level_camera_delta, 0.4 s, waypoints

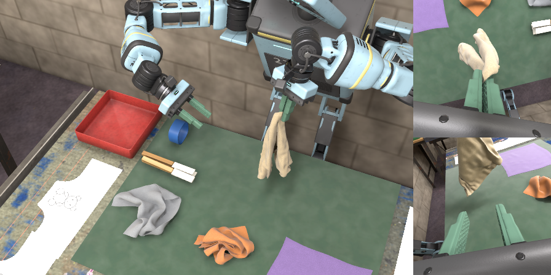R -49 1094 1024, 78 42 -47, -53 1 -85, 39. L 169 970 914, -19 97 -16, -63 0 77, 3. Base. Camera 2158, -3 75 66, 100 3 0

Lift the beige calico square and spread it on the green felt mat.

R505512493495503492500 L495485498500471501502 B500500500
